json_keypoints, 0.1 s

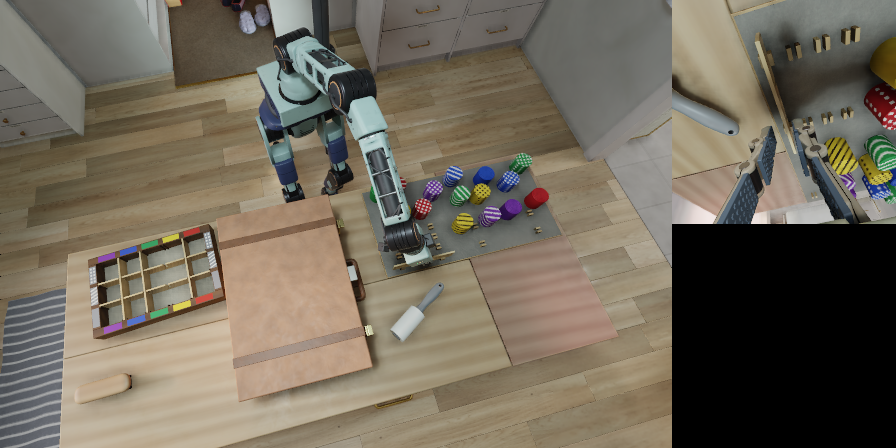R 712 102 105, 9 42 -90, -98 21 0, 24. Base. Camera 872 -271 1116, -34 16 -93, 44 90 -1
{"arm": {"points": [701.6, 51.5, 213.1, 733.5, 96.9, 104.4, 690.4, 106.2, 104.6]}, "base": [0.0, 0.0, 0.000]}

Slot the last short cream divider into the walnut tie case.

{"arm": {"points": [702.5, 58.9, 203.4, 734.6, 104.3, 94.8, 691.6, 113.6, 94.9]}, "base": [0.0, -0.1, 0.000]}
